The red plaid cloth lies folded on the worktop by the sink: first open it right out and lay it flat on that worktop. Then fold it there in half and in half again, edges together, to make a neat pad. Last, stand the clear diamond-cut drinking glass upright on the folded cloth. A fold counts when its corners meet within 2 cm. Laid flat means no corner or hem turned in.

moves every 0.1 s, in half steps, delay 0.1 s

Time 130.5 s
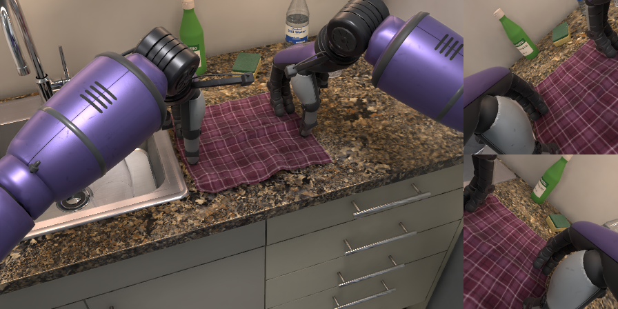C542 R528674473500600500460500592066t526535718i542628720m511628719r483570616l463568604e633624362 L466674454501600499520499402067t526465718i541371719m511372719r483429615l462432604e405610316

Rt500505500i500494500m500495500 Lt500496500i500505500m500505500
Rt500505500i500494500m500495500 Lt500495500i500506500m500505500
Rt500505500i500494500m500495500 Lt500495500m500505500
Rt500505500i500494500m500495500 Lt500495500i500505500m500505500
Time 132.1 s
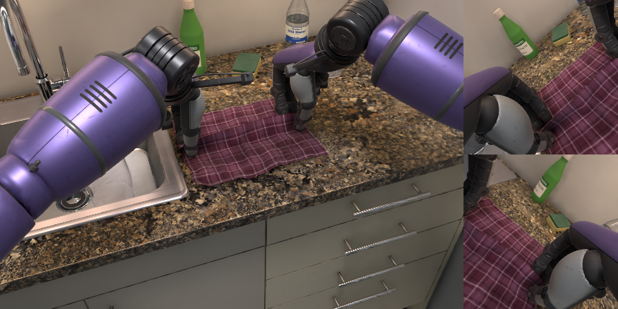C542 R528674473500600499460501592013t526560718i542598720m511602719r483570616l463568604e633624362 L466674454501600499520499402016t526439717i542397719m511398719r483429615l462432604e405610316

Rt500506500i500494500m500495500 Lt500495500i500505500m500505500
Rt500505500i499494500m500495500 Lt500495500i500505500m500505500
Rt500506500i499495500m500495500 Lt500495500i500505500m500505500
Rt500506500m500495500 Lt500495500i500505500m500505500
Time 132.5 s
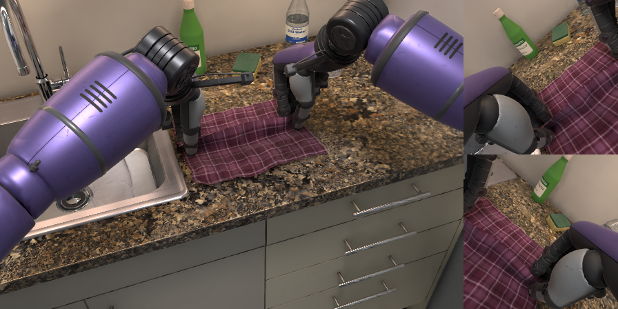C542 R528674473500600499460501592000t526566718i542591720m511595719r483570616l463568604e633624362 L466674454501600499520499402004t527434718i542403719m511404719r483429615l462432604e405610316

Rt500503499m500494500 L499506496t500495500i500505500m500505500
Rt500505499m500498499 Lt500494500i500506500m500506500
Rt501512497i499494498m500496498r500500498l501500499 Lt500495498i499503499m500503499
Rt502519494i498491496m499494496r500500495l501501495 Lt500486496i498507498m499507497r500500497l501499498
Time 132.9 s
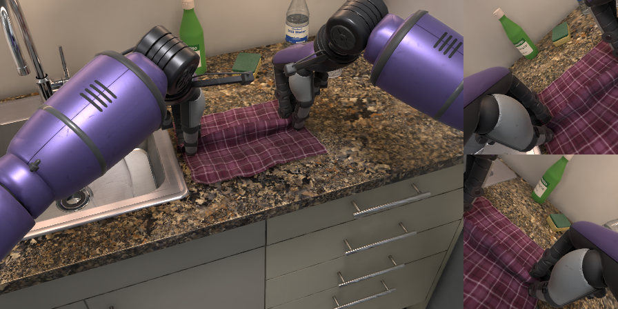C542 R528674473501600499460501592000t526566719i542590721m511592720r483570616l463568604e633624362 L466674454501600499520499402000t527432719i542408720m512408720r483429615l462432604e405610316

Rt502524492i497489495m499491495r500500495 Lt501479493i497510496m499511495r500500495l501499495
Ri497489496r500500495l501501496 Lt502477493i497511496m499512495r500500495l502499495
Rr500501495l501501496 Lr500500495l501499496
Rr500501495l501501496 Lr500499495l501499496
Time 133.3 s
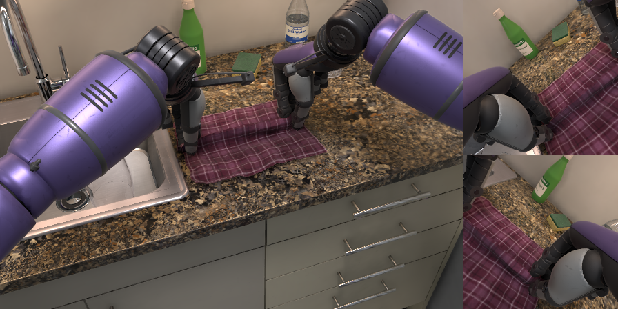C542 R528674473501600499460502592000t526568719i542589720m511592719r483570610l463569599e632624362 L466674454500600499520499402000t527431719i542410720m512408720r483430611l463431599e405610316

Rr500501495l500501496 Lr500499495l501499496
Rr500501495l500501496 Lr500499495l500499496
Rr500501495l500501496 Lr499499495l500499496
Rr499501496l500501496 Lr499499495l500499496
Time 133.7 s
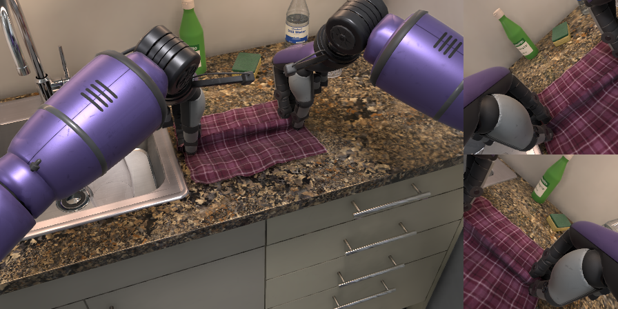C542 R528674473501600499460501592000t526568719i542589720m511592719r483571604l463571593e633624362 L466674454500600499520499402000t527431719i542410720m512408720r483429605l463429594e405610316

Rr499502497l500501497 Lr499499496l500499497
Rr499502498l500501498 Lr500498497l500498498
Rr500503498
Lr500497498
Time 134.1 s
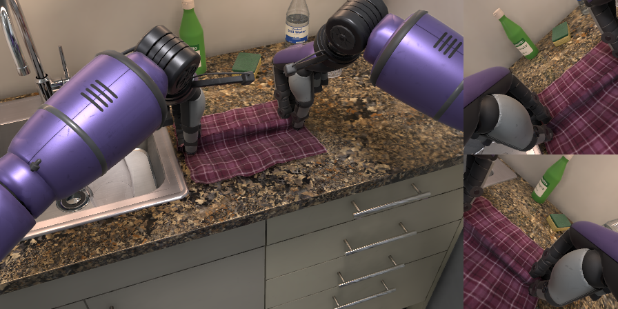C542 R528674473501600499460501592000t526568719i542589720m511592719r482573599l462573589e633624362 L466674454500600499520499402000t527431719i542410720m512408720r483427599l462427590e405610316

Rr499502499
Lr499498499
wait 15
R503496497 L499496496500500500500
R503470497502500501500 L500468494502500501500
R504442495506500502500 L502442494504500501500
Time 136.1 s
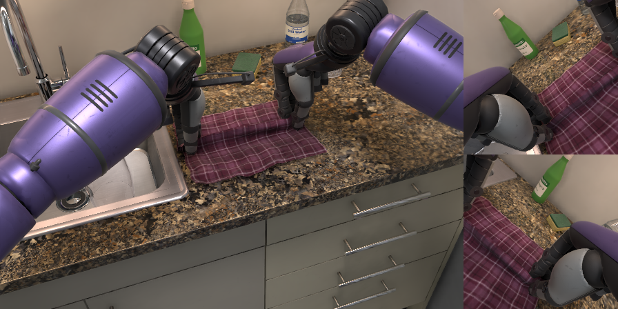C542 R528674473501600498460502592000t526568719i542589720m511592719r482575598l461573589e633624362 L466674454500600499520499402000t527430719i542410720m512408721r482425598l461426589e405610316

R503424492506500500500 L503424492506500500500
R503426491506500500500 L503426491506500502500e504472518
R501432492504500501500 L501432492504500501500
R505436485504500501500e501476515 L503436486504500501500
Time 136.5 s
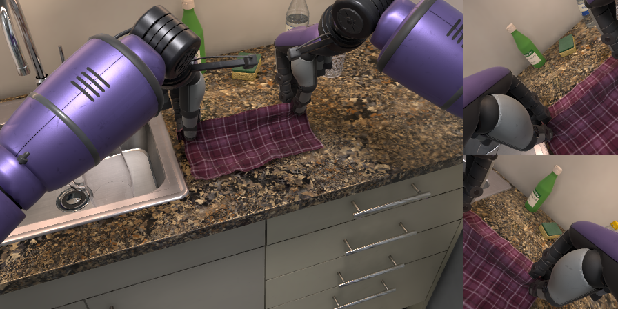C542 R528661472499600504460496592000t525569718i542589720m511592719r482575598l461573589e635622363 L467660453499600504520504402000t527430719i542410720m512408721r482425598l461426589e402607316

R513434471506500500500 L512436468506502502500
R517436453510498502500 L518438451509502505500
R517442442509498503500 L517442442509500505500
R515458452506500502500 L515458452505500504500
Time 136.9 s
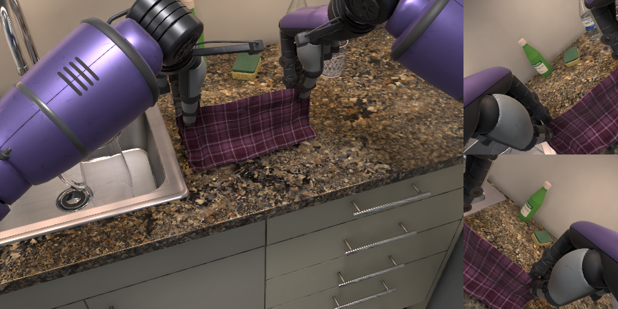C542 R530647466497599511461489591000t525569718i542589720m511592719r482575598l461573589e641622363 L469647447498599511520511403000t527430719i542410720m512408721r482425598l461426589e397604314

R511480476 L509482476
hold
R499502502
hold
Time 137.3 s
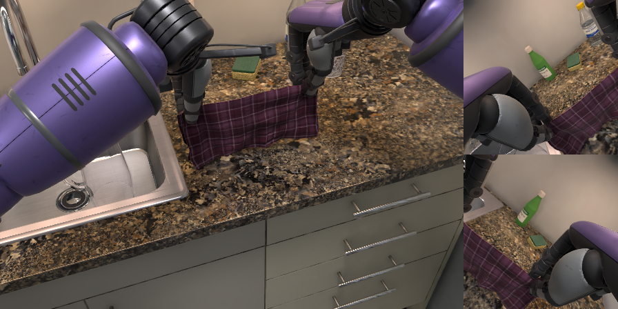C542 R532642461496599515461485591000t525569718i542589720m511592719r482575598l461573589e645625361 L471642442496599514520515403000t527430719i542410720m512408721r482425598l461426589e395605313

L499494496500500500500
hold
hold
hold
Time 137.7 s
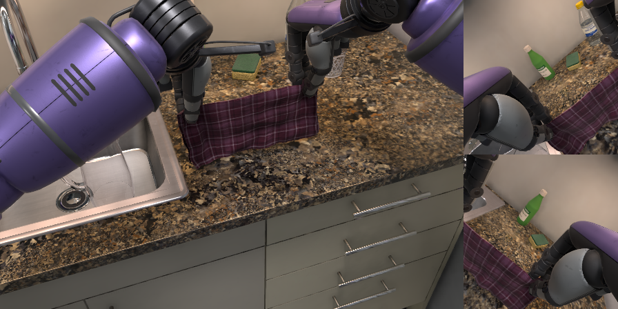C542 R531642461496599513461486591000t525569718i542589720m511592719r482575598l461573589e644624362 L471641442496599514520514403000t527430719i542410720m512408721r482425598l461426589e395604313

hold
hold
hold
hold
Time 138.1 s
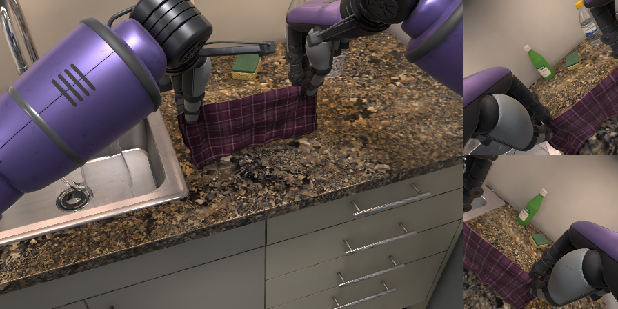C542 R531642461496599513461487591000t525569718i542589720m511592719r482575598l461573589e644624362 L471642442496599513520514403000t527430719i542410720m512408721r482425598l461426589e395605313

hold
hold
hold
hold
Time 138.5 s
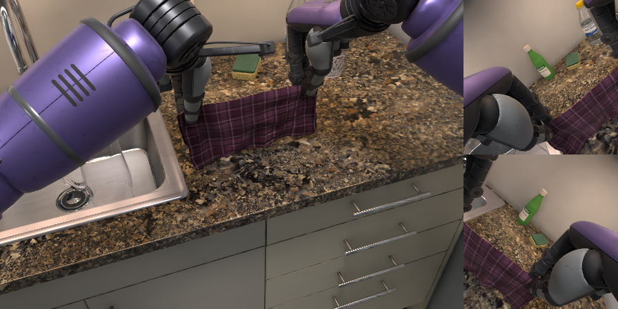C542 R531642461496599513461487591000t525569718i542589720m511592719r482575598l461573589e644624362 L470642442496599513520514403000t527430719i542410720m512408721r482425598l461426589e395605313

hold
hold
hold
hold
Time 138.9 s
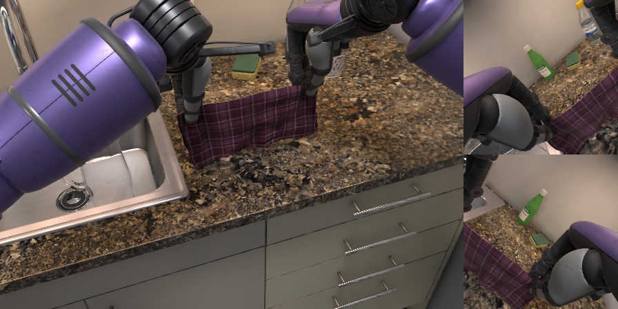C542 R531642461496599513461487591000t525569718i542589720m511592719r482575598l461573589e644624362 L470642442496599513520514403000t527430719i542410720m512408721r482425598l461426589e395605313

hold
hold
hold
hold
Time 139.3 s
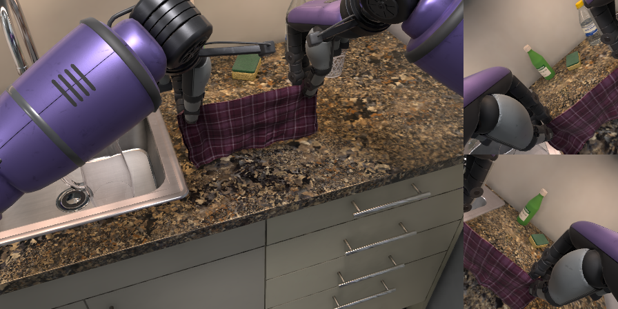C542 R531642461496599513461487591000t525569718i542589720m511592719r482575598l461573589e644624362 L470642442496599513520514403000t527430719i542410720m512408721r482425598l461426589e395605313

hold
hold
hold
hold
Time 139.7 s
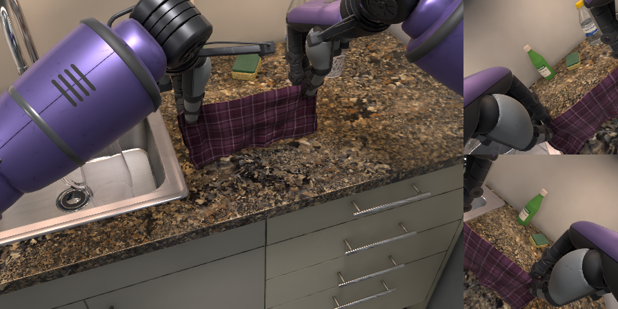C542 R531642461496599513461487591000t525569718i542589720m511592719r482575598l461573589e644624362 L470642442496599513520514403000t527430719i542410720m512408721r482425598l461426589e395605313

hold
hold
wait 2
R496494475502508501500 L494496498500510500500
R494492451502516501500 L487492500502520501500
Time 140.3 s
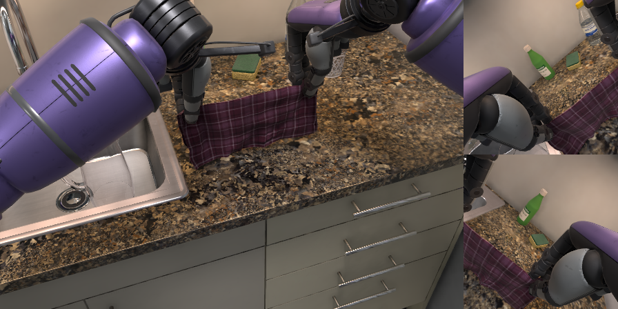C542 R531642461496599513461487591000t525569718i542589720m511592719r482575598l461573589e644624362 L470642442496599513520514403000t527430719i542410720m512408721r482425598l461426589e395605313

R488492438503520499500 L481490499503522499500e473488486
R488492440503520497500 L482488498503522497500
R487494442501520496500 L483492500505522498500
R487496442499518497500e462502499 L485492501504524499500
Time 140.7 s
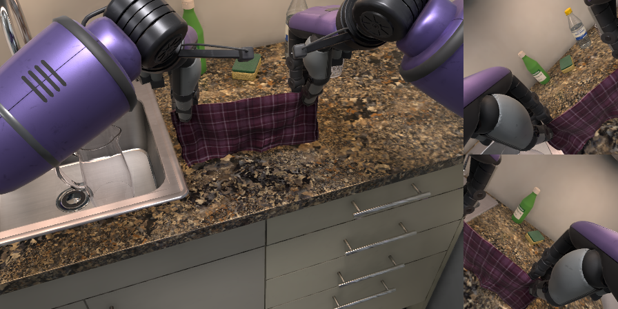C542 R530641451496599517474483595000t525569718i542589720m511592719r482575598l461573589e641629359 L467641442497599514505514401000t527430719i542410720m512408721r482425598l461426589e389602309

R486496439499518497500e471488509 L485492499503524499500
R485496441501520496500e475478516 L487490500503522497500
R485496443501520496500e466486511 L489492500506522496500
R483498443501518498500e456498499 L489494500505524498500
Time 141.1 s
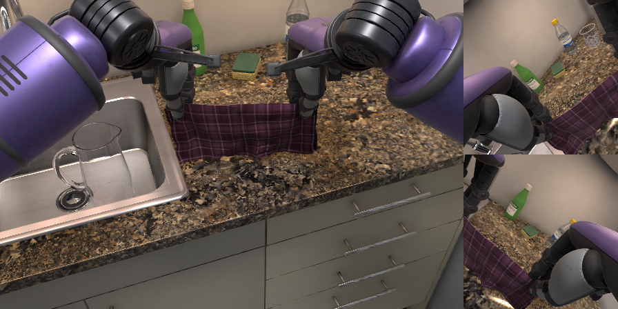C542 R528640439498598520489480597000t525569718i542588720m511592719r482575598l461573589e638629358 L465640443500599516487516402000t527430719i542410720m512408721r482425598l461426589e383600305

R479498441503518499500e448506492 L491494501503524497500
R479498441504520499500e446506491 L494494500503524497500
R479500441504520499500 L494496500503524497500
R478500443504520499500 L494496500505526498500
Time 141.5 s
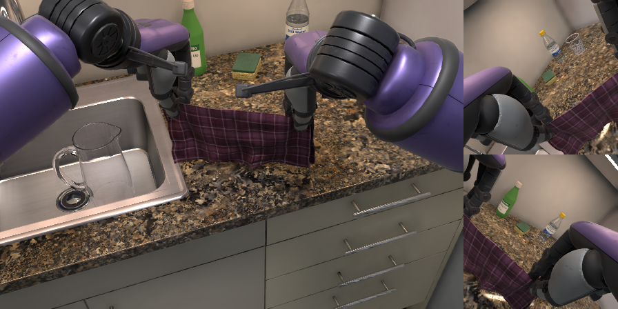C542 R524639428499597524504476597000t525569718i542588720m511592719r482575598l461573589e630632356 L463640444503598517470517406000t527430719i542410720m512408721r482425598l461426589e379598301

R476500442504520499500e429524468 L494494500505524498500
R477500445505518498500e413550436 L496494501503522497500
R486500463503512497500e431542443 L496494499503514497500
R495502483
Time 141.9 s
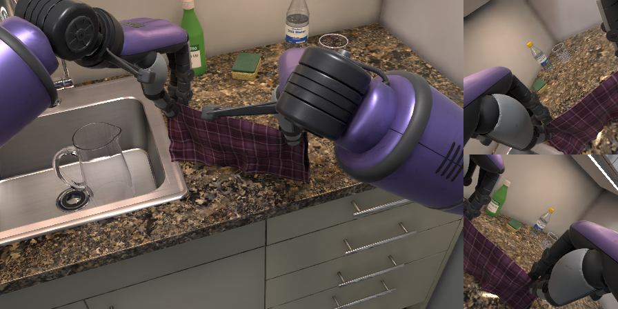C542 R520639417501596529518471594000t525569718i542589720m511592719r482575598l461573589e617639348 L462640444507598518453519414000t527430719i542410720m512408721r482425598l461426589e376596300

hold
hold
hold
L499496497
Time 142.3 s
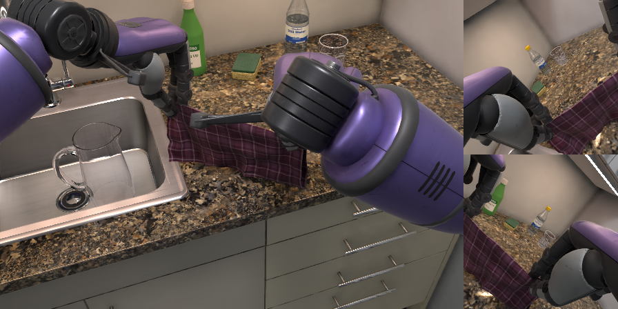C542 R519640416503595530520470593000t525569718i542589720m511592719r482575598l461573589e613641344 L462640444508598519451520415000t527430719i542410720m512408721r482425598l461426589e376596299

hold
hold
R510514519494504498500 L510512519
R518528538488508498500 L520528539
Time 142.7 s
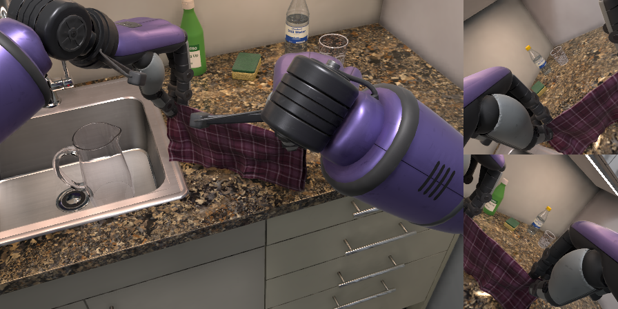C542 R519640416503595530520470593000t525569718i542589720m511592719r482575598l461573589e613641344 L462640444508598519451521415000t527430719i542410720m512408721r482425598l461426589e376596299

R524538551486508497500 L526538550
R526538552488506498500 L526538550
R525536543494504500500 L523532542
R524536541498502499500 L522532540504498501500
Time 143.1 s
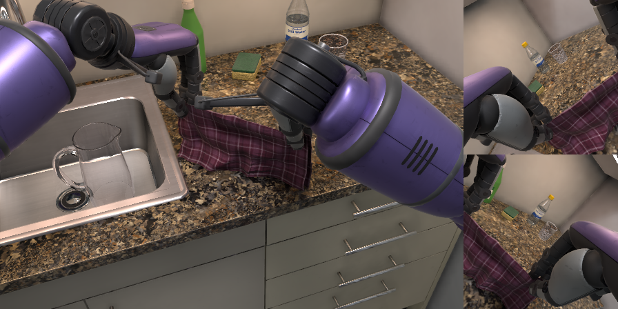C542 R524647425507598520525479595000t525569718i542589720m511592719r482575598l461573589e612640345 L467647454509598517451519415000t527430719i542410720m512408721r482425598l461426589e384599307

R525542541500502500500 L523538542
R526544546e528502506 L524544545
R525544543 L523542542504498501500
R524540539 L522538540504498501500
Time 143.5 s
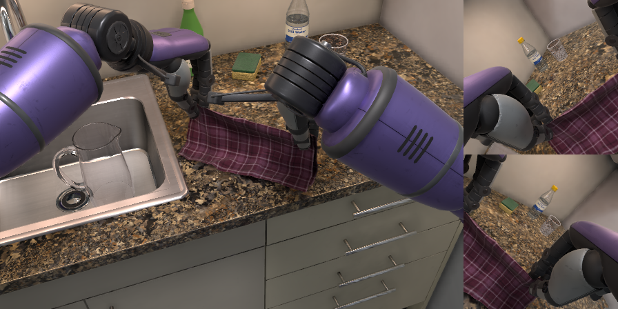C542 R529656435508598517526482595000t525569718i542589720m511592719r482575598l461573589e616640346 L471656463509598516451518415000t527430719i542410720m512408721r482425598l461426589e394601314

R523538536501498503500 L522534540
R522538538 L520534537
R522536538 L519532537
R521532535 L517530534
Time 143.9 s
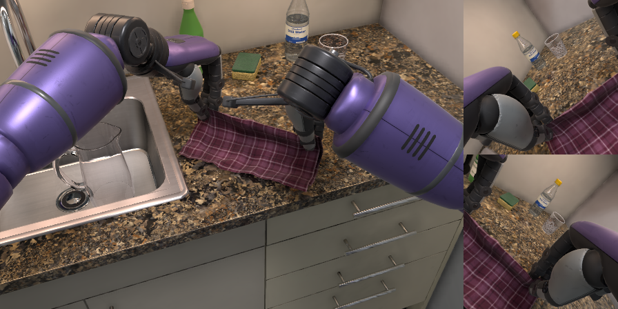C542 R533665444508598516526482595000t525569718i542589720m511592719r482575598l461573589e621641346 L476665472508599515451517415000t527430719i542410720m512408721r482425598l461426589e405602320

R520530533 L518528532
R519530530 L519526530
R513520517 L512514519
R505506504 L503502503504498501500
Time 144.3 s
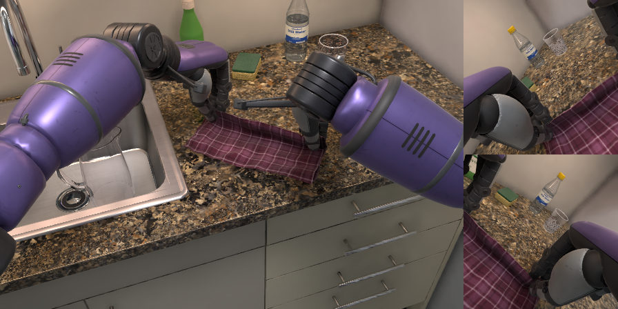C542 R537672452508598516526482595000t525569718i542589720m511592719r482575598l461573589e624642346 L480672480508598515451518415000t527430719i542410720m512408721r482425598l461426589e415603325

L498492495
hold
hold
hold
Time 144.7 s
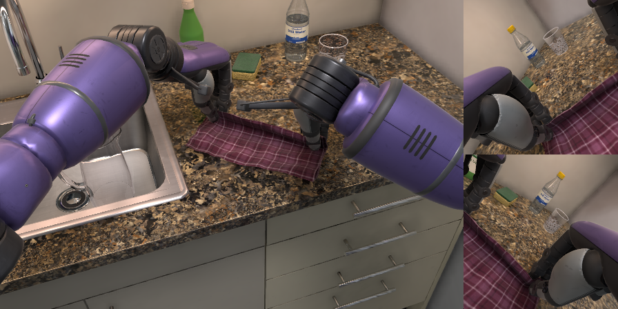C542 R537673452507598517526482595000t525569718i542589720m511592719r482575598l461573589e625642345 L480673481508598517452518414000t527430719i542410720m512408721r482425598l461426589e415603326

hold
R503496499t503521493i497490496 L502492501t501479493
R505498504t502510496i499501499m500500498r500499503l501499503 L504494506t501490495i499501498m499502496r500501503l501501502
R507498509t501491499i500515502m500515500r500499507l502497510 L505496508t500510499i500484500m499485499r500501507l502505506
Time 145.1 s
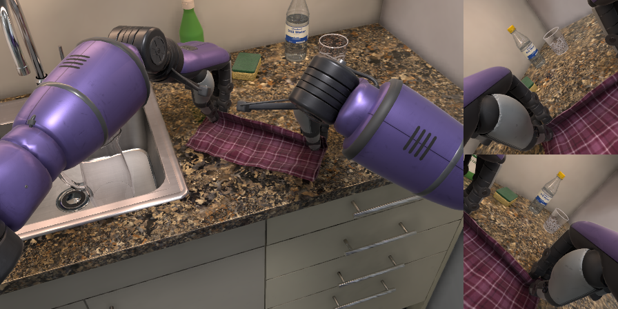C542 R537673453507598517526481595000t525569718i543588720m511592719r482575598l461573589e625642345 L480673481508598517452519414000t527430719i542410720m512408721r482425598l461426589e415603326

R509498510t501478500i499526500m500522500r501495512l501498509 L505496508t499526500i500476500m499474500r500504514l501503509
R509496512t500473501m500523501r500497512l501497511e494484517 L507492511500500500500t499528501i499479500m500477500r500502508l500502506
R508494514499500502500t500483500i499515499 L510490512i500485500l500501503
R511496517t500490500i500507499r500500504 L512494513499500502500t500509500i500493500r500500504l501500503
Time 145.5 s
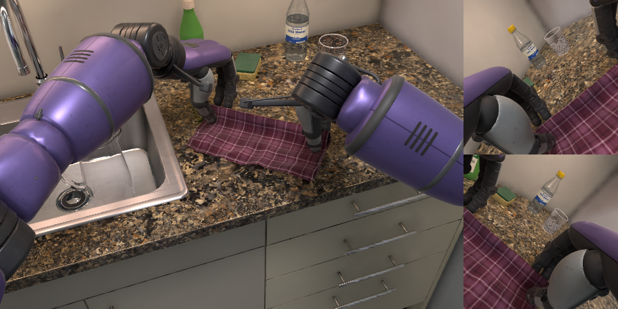C542 R539673455507598517526481595035t526552718i542612720m511614719r483570611l462570600e626642347 L481672484508598516451518415039t526451718i541387719m511384720r482429610l462430598e419602328

R510498519497500501500t500494500r500500502 L510496512t500501500m500499500r500502505l501500503
R509498516 L510494512r500500503l501500503
R509498516t500499500 L508494514t500498500r500501502l501500503
R510498514 L510494514500500500500t500498500r500500501l501500502
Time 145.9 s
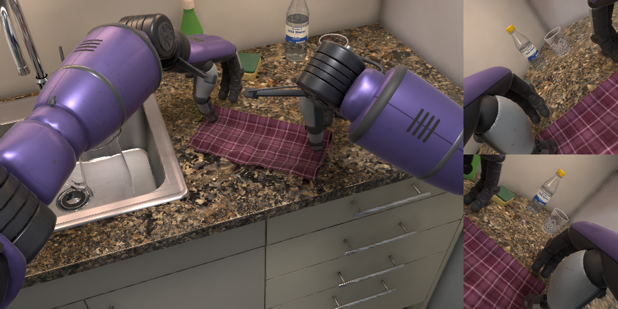C542 R541672459506599515526484595052t526541717i542619719m511620719r483570615l463568604e626640348 L483672488507599515451516414051t526457718i541380719m511381719r483429614l462431602e425599332

R509496516500500500500t500501500 L510492512l501501502
R509496516t500502500 L511492510501498503500
R509492516499500502500 L509488510501498503500
R507474511499500502500t500502500 L508470507499500504500
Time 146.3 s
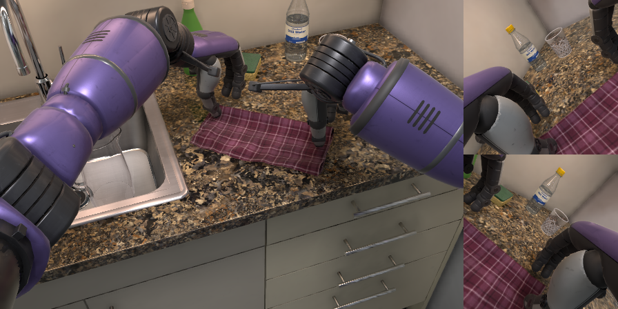C542 R543672463507599514526485595051t526542717i542619719m511620719r482570615l463568604e627638350 L485672492508599513451515414049t526456718i541380719m511381719r483430616l463432604e432596335

R505454508497500503500 L508450503497500503500
R503438503495500502500t500501500e483462530 L505434498496498505500
R501436498493500502500 L500430494496498505500
R501456498 L498452493
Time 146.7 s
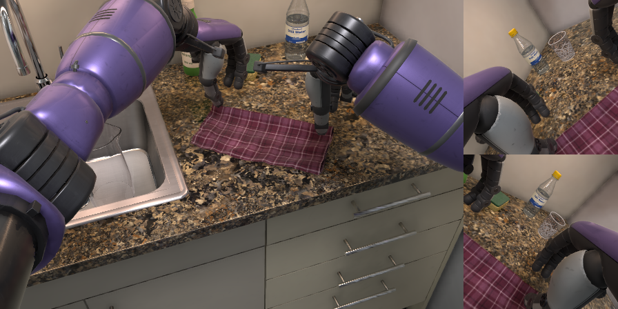C542 R544665465505599511526488596049t527544717i542619719m511620719r482570615l463568604e626635353 L487664494506599510451512414049t526456718i541380719m511381719r483430616l463432604e437589339

hold
hold
hold
hold
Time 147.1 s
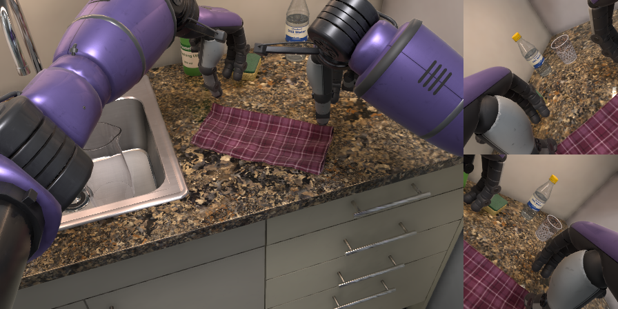C542 R544660465504599509526490596049t527544717i542619719m511620719r482570615l463568604e625632355 L487660494504599509451510414049t526456718i541380719m511381719r483430616l463432604e437586340

L501490492500500500500
R495498492499500502500t500504500i500496500m500495500 L497494484497500501500t500495500i500505500m500505500
R485504482495500502500 L493500468495498502500e519488507
R476506472493500502500t500504500i500496500m500495500 L489502455495498502500t500495500i500505500m500505500e497496501
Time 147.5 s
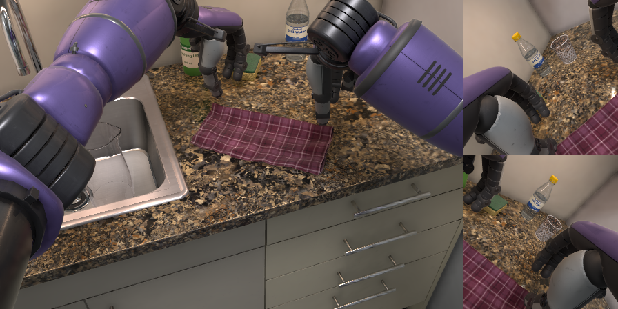C542 R544660465504600509526490596047t527545717i542618719m511619719r482570615l463568604e625632355 L487659493504600508450509414046t526454718i541382720m511382719r483430616l463432604e437586340

R471502468493500502500t500503500i500496500m500496500 L486498452495498502500t500500499i500501500m499500500
R472502471493500502500t500503500 L492494452493500502500t500496499i500503499m500502499r500500498l500500498
R476504472492500504500t499499500i500501500m500499500 L500496453491502501500t500498500i500502500m500502500r500500501l501500500
R478508473492500504500t500503499i500499499m500498499r500500499l501500499 L499504455489502502500t500497500i500502500m500502500r500500499l500500499
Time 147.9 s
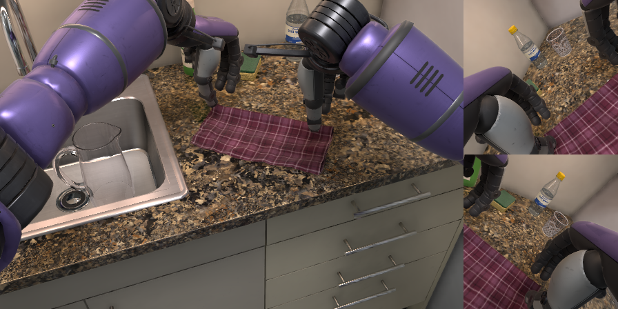C542 R538661459502600504527496596037t527550717i542613719m511612719r482570615l463568604e621633354 L483661484501600505453505412038t526450717i541386719m511386719r483430615l463432604e424589335

R476512472492498504500t500502500i500499500m499500500r500500501l501500500 L492510459489500502500t501492498i499505499m500504499r500499495l501499496
R478522477m500498500r500500499 L491520467t500500501i500501500m500500501r500500501l500500501
R490534486498500499500t500506499i499497500m500497499r500501496l500501497 L494532481493500502500t500499500i500501500m500501500r500500501l501500501
R498534493498500499500t500510498i499495499m500495498r500500495l501501495 L497534490t499504502i501498501m500498501r500500503l500500503
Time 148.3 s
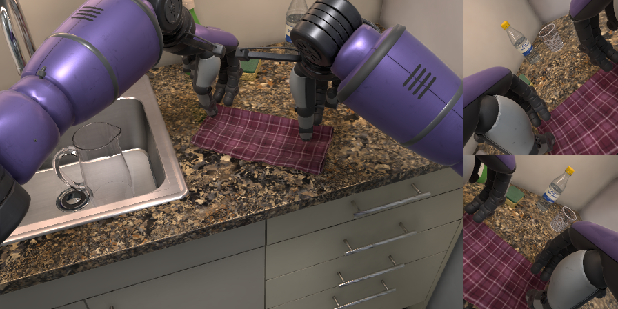C542 R533664453500600499526501597034t527551717i542612719m511611719r483570615l463568604e617634352 L482664475500600501453501412028t527444716i541391719m511389718r483430613l463431601e419591332

Rt499499500i500501500m500502500r500500502l500500502 Lm500499500
R501500498r500500504l500500503
Rt500494502l500500503 L501490496t500501500i500499500
Rt500498501m500501501r500500501
